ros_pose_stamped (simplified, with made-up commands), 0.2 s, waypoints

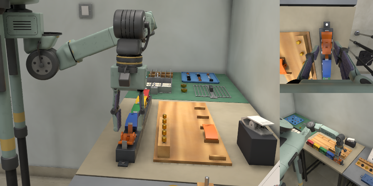R 444 -426 83, -1 -1 -100, -93 36 1, 44. Base. Camera 287 -1147 350, 24 94 -25, 97 -25 1
pose: {position: {x: 0.4436, y: -0.4260, z: 0.0834}, orientation: {x: 0.567, y: -0.823, z: 0.001, w: 0.007}}
gripper: {position: 0.0438}
base: {forward: 0.0000, left: 0.0000, turn_left: 0.000}

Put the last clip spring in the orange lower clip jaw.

pose: {position: {x: 0.4590, y: -0.4075, z: 0.1064}, orientation: {x: 0.567, y: -0.823, z: 0.010, w: 0.021}}
gripper: {position: 0.0137}
base: {forward: -0.0001, left: 0.0001, turn_left: 0.000}
